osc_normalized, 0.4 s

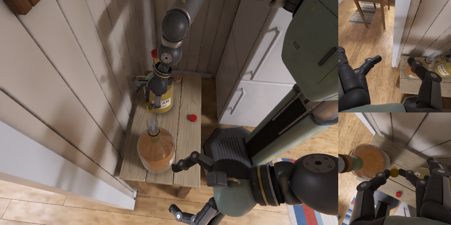R 650 -3 317, 35 12 -93, 33 -94 0, 15, tips 0 -18 144, 23 78 145, 0 15 146, -23 79 145. L 587 348 506, 81 -14 -57, -17 -99 0, 60, tips 0 40 145, 23 -102 129, 0 -38 146, -23 -103 129. Base. Camera 612 402 888, -5 -53 -85, -100 10 0

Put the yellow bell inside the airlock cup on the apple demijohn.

[-0.189, 0.258, 0.481, 0.003, 0.000, 0.178, 0.99, 0.000, 0.000, 0.000, 0.000, 0.000, 0.000, 0.000, 0.000, 0.000, 0.000, 0.000, 0.000, 0.000, 0.000, 0.000, 0.000, 0.000, 0.000, 0.03, 0.000, 0.000, 0.000, 0.000, 0.000, 0.000, 0.000, 0.000, 0.000, 0.000, 0.000, 0.000, 0.000, 0.000, 0.000]
